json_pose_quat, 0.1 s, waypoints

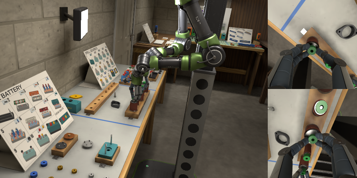R 241 11 108, -1 0 -100, -94 -35 1, 15, tips 0 -17 144, 12 16 146, -12 14 146. L 240 170 109, -1 1 -100, 65 -76 -1, 15, tips 0 17 145, 12 -15 146, -12 -15 146. Base. Camera -20 1394 648, 20 -91 -36, -97 -24 8
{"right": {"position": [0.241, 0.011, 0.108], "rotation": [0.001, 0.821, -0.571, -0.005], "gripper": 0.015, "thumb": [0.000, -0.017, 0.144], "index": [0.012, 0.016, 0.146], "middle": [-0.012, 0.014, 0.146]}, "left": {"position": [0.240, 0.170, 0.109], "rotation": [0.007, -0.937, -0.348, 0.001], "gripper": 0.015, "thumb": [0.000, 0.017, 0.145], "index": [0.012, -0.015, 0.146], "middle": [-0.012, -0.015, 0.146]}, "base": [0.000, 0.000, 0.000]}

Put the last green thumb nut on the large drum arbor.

{"right": {"position": [0.242, 0.010, 0.107], "rotation": [0.000, 0.513, -0.858, -0.003], "gripper": 0.000, "thumb": [0.000, -0.004, 0.139], "index": [0.012, 0.005, 0.142], "middle": [-0.012, 0.007, 0.144]}, "left": {"position": [0.239, 0.169, 0.107], "rotation": [0.001, -0.998, 0.064, 0.000], "gripper": 0.000, "thumb": [0.000, 0.003, 0.139], "index": [0.012, -0.003, 0.142], "middle": [-0.012, -0.005, 0.142]}, "base": [-0.001, -0.001, 0.000]}
